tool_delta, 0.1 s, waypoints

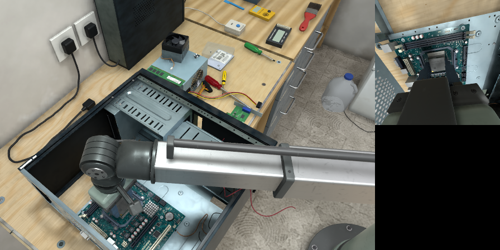R -160 710 298, 0 100 0, 59 0 80, 37. Camera 759, 0 79 61, 100 -1 0

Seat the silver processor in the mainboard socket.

R499501508500500501495
